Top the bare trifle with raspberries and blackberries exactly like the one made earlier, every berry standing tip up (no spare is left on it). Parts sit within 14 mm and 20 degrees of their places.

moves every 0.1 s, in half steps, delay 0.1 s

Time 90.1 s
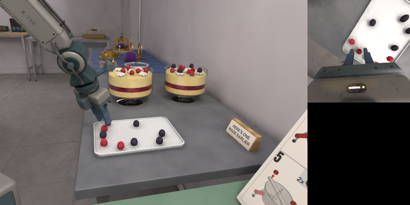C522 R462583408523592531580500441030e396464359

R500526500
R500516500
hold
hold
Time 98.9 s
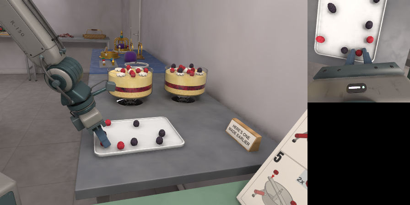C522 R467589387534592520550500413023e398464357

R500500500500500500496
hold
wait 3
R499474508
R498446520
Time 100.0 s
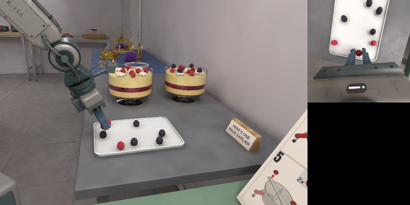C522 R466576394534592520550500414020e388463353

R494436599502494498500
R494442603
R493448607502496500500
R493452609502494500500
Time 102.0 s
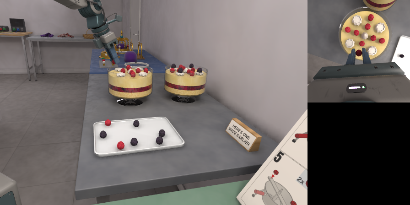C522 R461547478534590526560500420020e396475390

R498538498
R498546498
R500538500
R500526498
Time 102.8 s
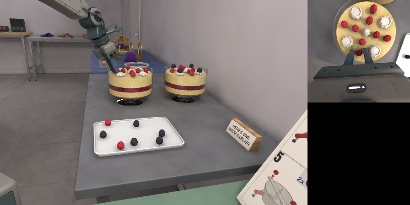C522 R460557478534590526560500420029e396476392

hold
hold
R502474498
R505450487
R520442454500502500500
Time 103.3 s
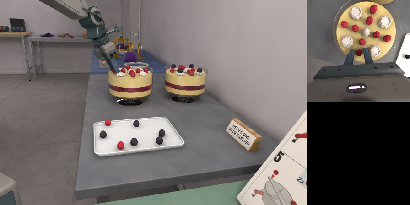C522 R460555478534590526560500420029e396476392

R536456420
R548476397500502502500
R549494391498502502500
R550516393498504502500
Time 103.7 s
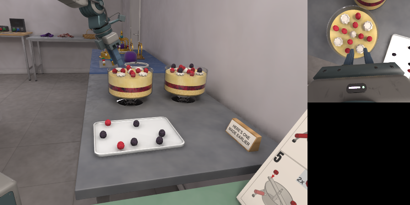C522 R467546465534590526559500419029e396471382

R548532397
R546550401498504500500
R543560405498504500500
R539572412498504502500
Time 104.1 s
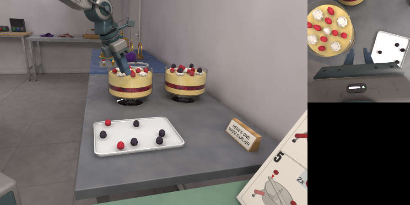C522 R476552444534591524558500418029e397468373

R538578416
R535582424498504500500
R530582433498504500500
R523572447
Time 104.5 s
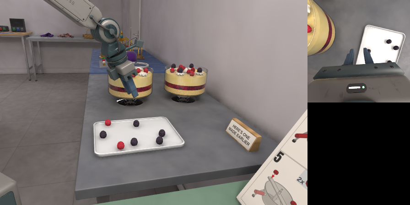C522 R484567427534591523555500417029e402468371

R518556458
R510532477
R503512492
hold
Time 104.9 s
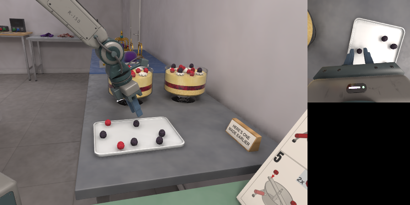C522 R488579418534592522555500416029e408470371

hold
R502520500
R502538502
R500546502
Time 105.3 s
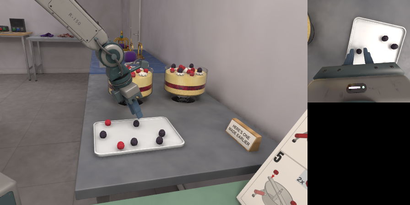C522 R488581418534592522555500416029e409471372

R500536502
R498524500
R500516498
hold
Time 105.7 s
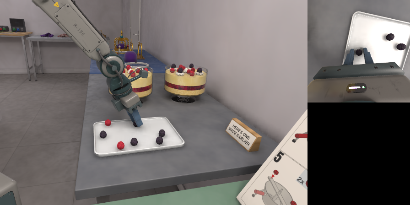C522 R488588419534592522555500416029e413473374

R500502500
hold
R500500500500500500494
hold
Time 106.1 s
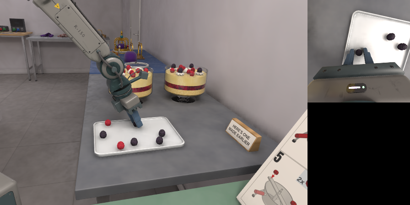C522 R488589419534592522555500416029e414473375

hold
hold
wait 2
R500500500500500500497
R500500500500500500496
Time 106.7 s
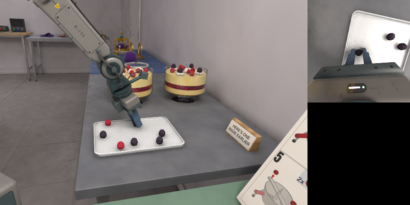C522 R488589418534592522555500416022e414473375

hold
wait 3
R500474504
R501448510
R500420522500498500500
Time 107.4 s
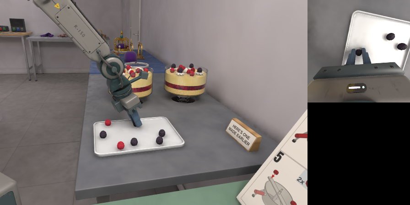C522 R488587419533592522555500416020e413473374

R498410536500494500500
R499406550502490500500
R498408562502488498500
R499416572502486498500
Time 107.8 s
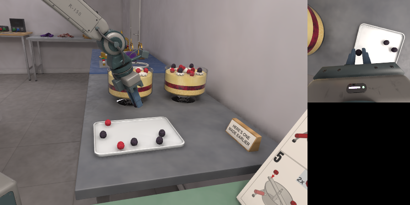C522 R488570425533592523558500418020e406470372

R498424583502486498500
R497434589502484500500
R497442595502484500500
R498450599502484498500
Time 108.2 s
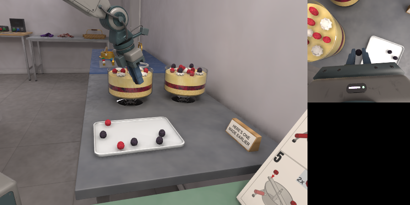C522 R487554441531591527565500424020e405470374

R498458605502486498500
R499466607502486498500
R497472609502486498500
R497480609502484498500
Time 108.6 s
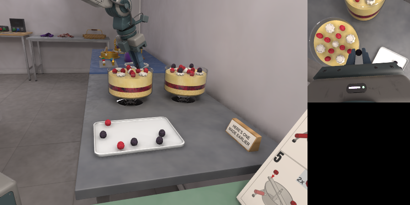C522 R487545461529590531573500431020e408475383

R497488609502484498500
R498498605502486498500
R496504599502490500500
R496506583502494500500
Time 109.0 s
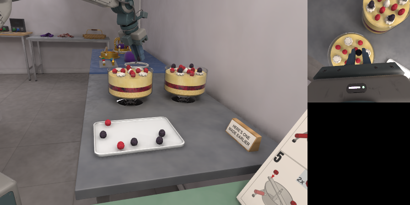C522 R486543483527590535580500439020e414484395

R498508564
R500506536
hold
hold
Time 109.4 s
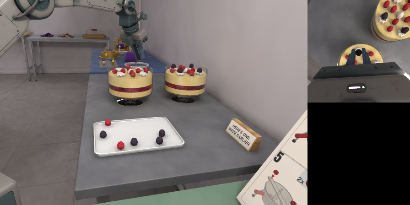C522 R486544497526590536581500441020e418494405

hold
hold
R500520500
R500538498
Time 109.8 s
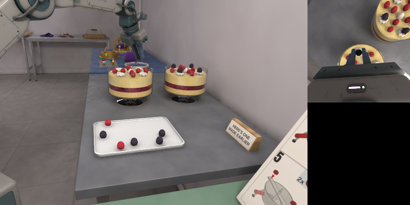C522 R486544497526590536581500441020e418494405

R500546500
R500536500
R500524500
R500514500500500500510
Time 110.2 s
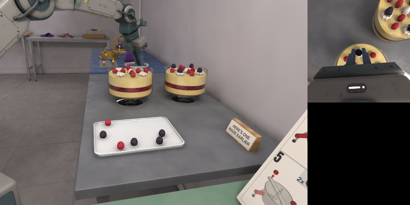C522 R486552497526590536581500441020e418494405

R500506500
hold
hold
hold
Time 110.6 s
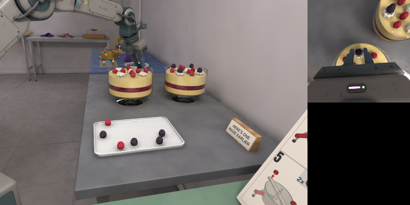C522 R486554497526590536581500441030e418494405

hold
R502474496
R505452485
R513452448500504500500
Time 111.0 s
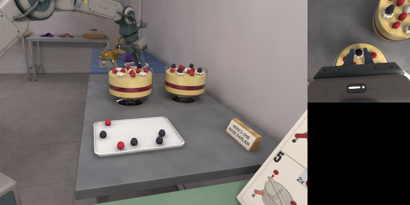C522 R486551496526590536581500441030e418494405

R523474409500508500500e483446445
R531492382500512502500e480440436
R530502378500518502500e482448436
R530510380498520502500e484456441
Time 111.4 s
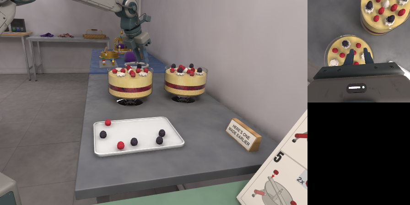C522 R491546478528590535577501437030e415485396

R531516382498522500500
R530520380498522500500
R531526382498522502500
R529532385498522502500
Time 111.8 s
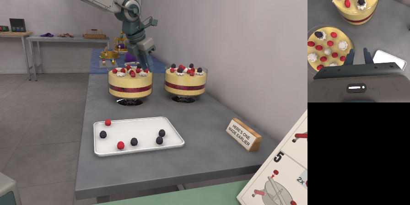C522 R497550454532590530567501426030e412477384

R529538387498522502500
R527544387498522502500
R529548389498522502500
R528556393498522500500
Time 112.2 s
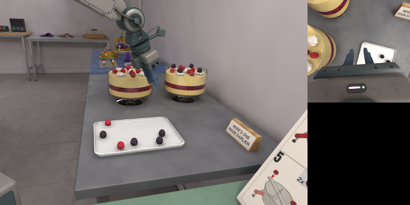C522 R503557432535591524555501416030e411473377

R524562399498522500500
R523568405498520500500
R522570415498516502500
R517564432498510502500
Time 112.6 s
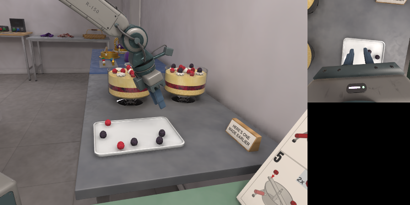C522 R508570412538591518542500409030e414473373

R513552450
R505530471
hold
hold
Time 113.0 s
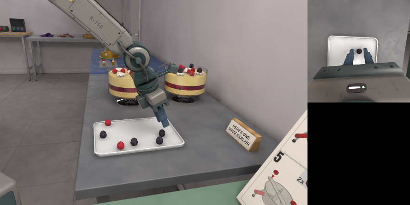C522 R510579403537591516540500408030e419475371

hold
hold
R502520502
R502538502
R502546500
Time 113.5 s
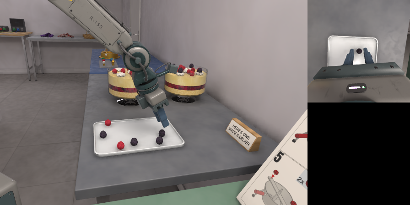C522 R510580403538591516540500408030e420475372

R502536500
R500524500
R500516500
R500506500
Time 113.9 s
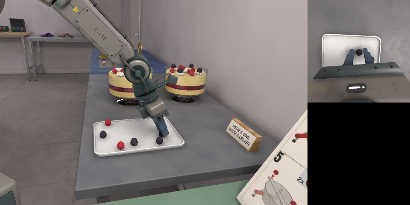C522 R510587403537591516540500408030e424478373

hold
hold
R500500500500500500493
hold
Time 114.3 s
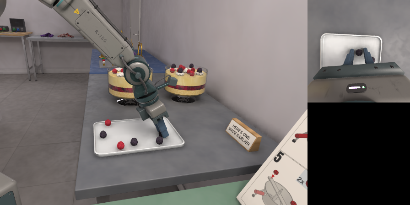C522 R510588403537591516540500408027e424478373

hold
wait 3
R500500500500500500497
R500500500500500500496
hold
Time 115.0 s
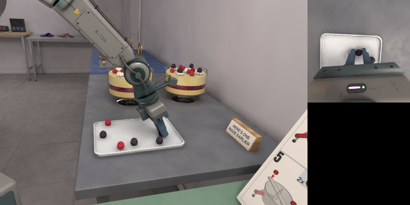C522 R510588403537591516540500408021e424478373

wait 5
R498500500
hold
hold
hold
R497478508
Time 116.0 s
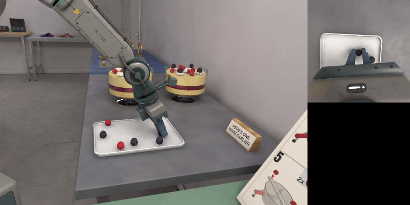C522 R510588403537591516540500408020e424478373

R494454519
R490430539
R486424558500502500500
R483422574
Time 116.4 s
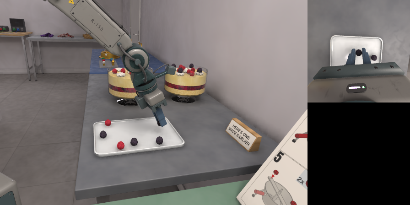C522 R509579408538591516540500408020e420476374

R480426582500502498500
R478430585
R477436589
R477440591502502498500
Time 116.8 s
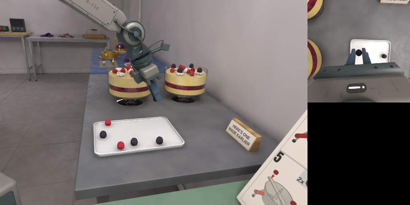C522 R504564425538591516538500408020e411474379

R477444593
R477448593
R477450595
R476456599500502498500
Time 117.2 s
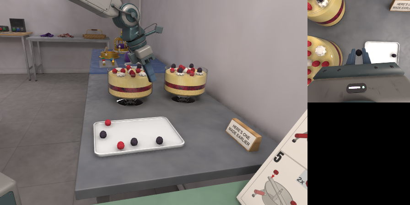C522 R500553443539591516537500407020e407475385

R474462601
R474470599502500498500
R477476593502500498500
R480486578
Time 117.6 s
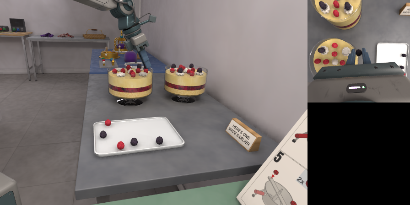C522 R494546463540590516537500407020e406480394

R484496562
R491500535
hold
hold
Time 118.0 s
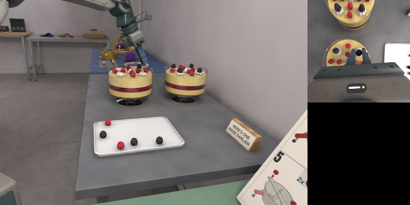C522 R492544473541590516536500407020e407485401

hold
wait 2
R502500500
hold
R502500500
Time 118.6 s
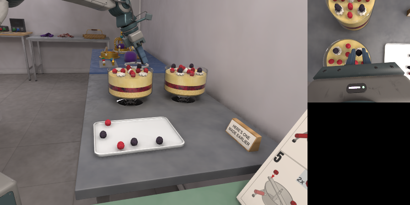C522 R492544473541590516537500407020e407485401

hold
hold
R498520500
R498538498
R498546498
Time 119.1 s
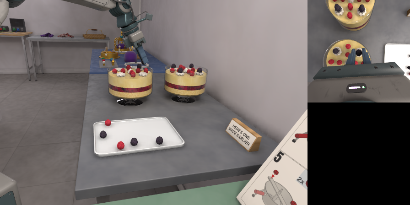C522 R492545473541590516537500407020e407485401

R498536500
R498524500
R500514500500500500510
R500506500
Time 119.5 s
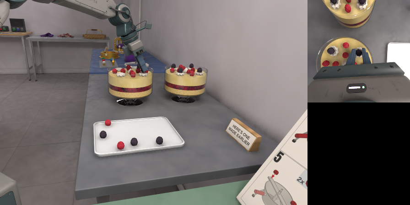C522 R491553473541590516537500407020e407486402

hold
hold
hold
hold
R500474496
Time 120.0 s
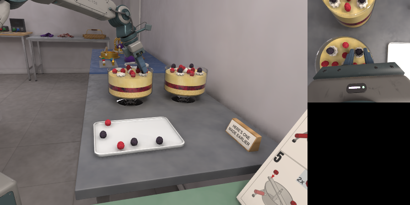C522 R491554473541590516537500407030e407486403

R499450486
R499454448500502500500
R497482408
R497510384500504502500
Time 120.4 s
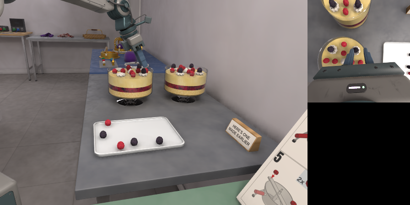C522 R491547467541590515536500407030e405483399

R496524380500504502500
R497536384498506504500
R495542384
R495544386498506502500
